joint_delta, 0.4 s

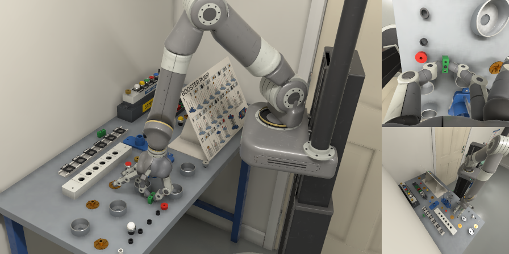R joints -30 40 -8 131 21 7 11, 437 141 893, 8 -2 -100, 98 -20 8, 11, tips 0 -18 176, 30 124 158, 0 16 178, -30 125 157. Torso joints 893. Base. Camera 139 1292 1903, 13 -84 -53, -98 -19 6

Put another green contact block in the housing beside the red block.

R498493496502497506498489t500507497i500487510m500489495r500487510 B500500500
